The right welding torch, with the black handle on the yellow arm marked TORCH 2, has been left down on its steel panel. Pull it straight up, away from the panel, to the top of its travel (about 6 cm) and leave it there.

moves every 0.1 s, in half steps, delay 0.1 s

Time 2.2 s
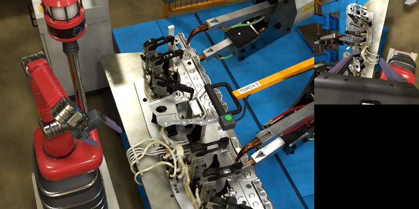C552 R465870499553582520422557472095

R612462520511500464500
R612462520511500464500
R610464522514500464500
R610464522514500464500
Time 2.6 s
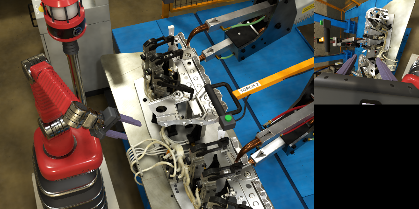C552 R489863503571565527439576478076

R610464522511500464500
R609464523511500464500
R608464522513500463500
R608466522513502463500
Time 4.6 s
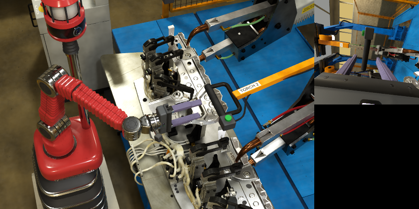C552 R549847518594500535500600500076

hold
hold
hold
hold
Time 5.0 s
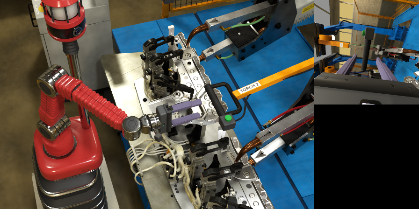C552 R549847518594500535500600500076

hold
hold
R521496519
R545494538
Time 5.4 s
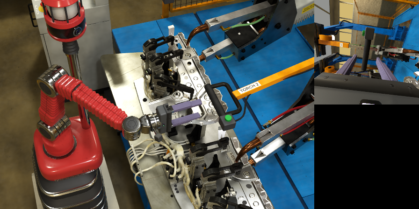C552 R550847518594500535500600500076

R563496543
R571496540
R570498533
R560498528500500500478
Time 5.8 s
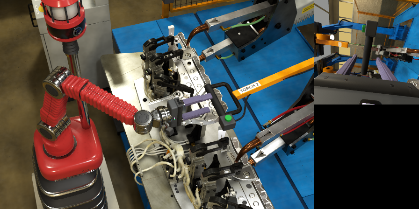C552 R564847527593501536499600500076

R545496519
R532496513
R515496505
hold
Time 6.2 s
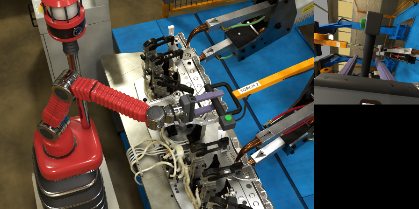C552 R573847531593501536499600500060

hold
R500498500502500499460
R500498500500500500460
R500498500500500500460
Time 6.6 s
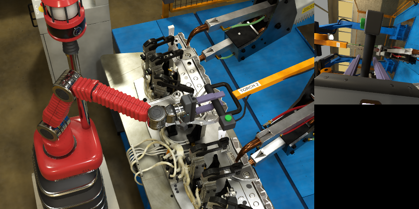C552 R573847531593500535500600501041

R498498501499500498463
hold
hold
hold
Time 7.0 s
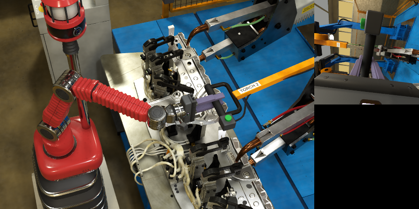C552 R573846531593500535500600500030

hold
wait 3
R500498500500500500500
R498492501
R498484501
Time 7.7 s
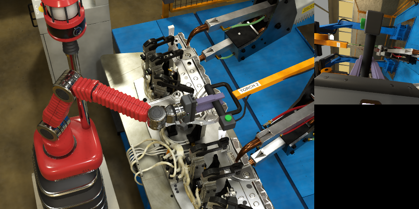C552 R573846531594500535500600500030

R498472501
R498458501
R498444501
R498436501
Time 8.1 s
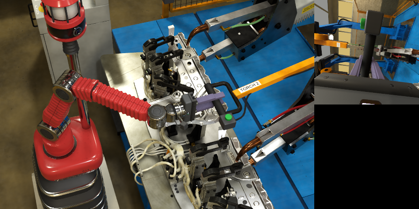C552 R573844531593501535499600500030

R498436501
R497434503
R496446501
R496462501
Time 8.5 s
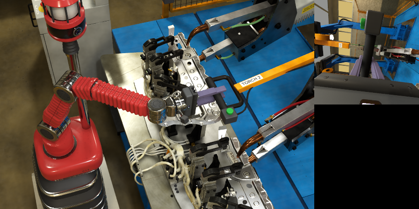C552 R573833530593501535499600500030

R496480501
R497492503
hold
R498500501
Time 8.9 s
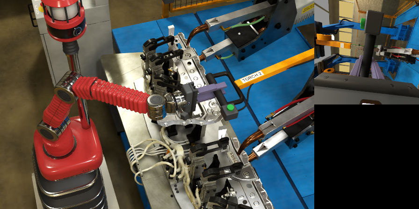C552 R573830530594501535499600500030

hold
hold
R500506503500500500520
hold
hold
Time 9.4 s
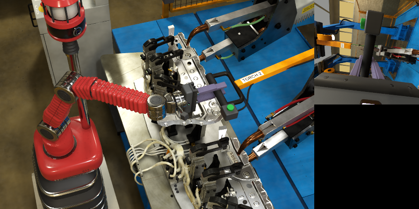C552 R573830530594500535500600500030

hold
R500502500
hold
R488500495500500500540
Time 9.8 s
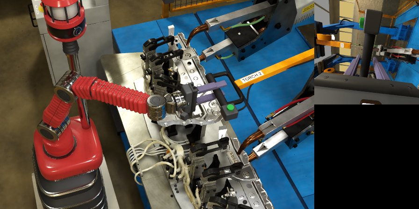C552 R573831531594500535499600500050

R463500487500500500540
R438498477500500500540
R417498468500500500540
R411498466500500500540
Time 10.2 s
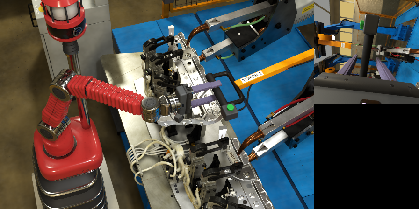C552 R565831528594500535500600500077

R413498469500500500540
R425498474498500501533
R443498480
R466498487
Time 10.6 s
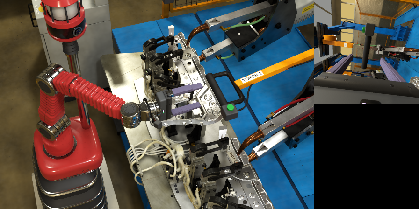C552 R545831520594500535500600500117

R485500495
R497500500
hold
hold
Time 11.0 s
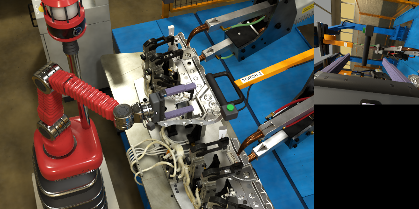C552 R542831519594500535500600500128

hold
hold
hold
hold
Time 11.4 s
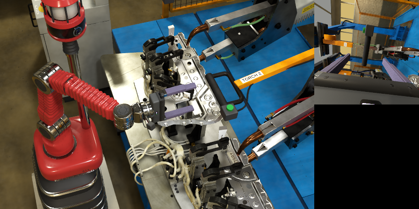C552 R542831519594500535500600500128

hold
hold
hold
hold
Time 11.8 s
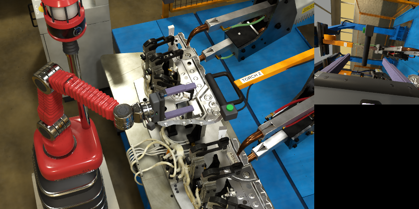C552 R542831519594500535500600500128

hold
hold
hold
hold
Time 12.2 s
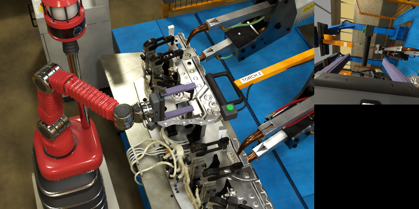C552 R542831519594500535500600500128

done
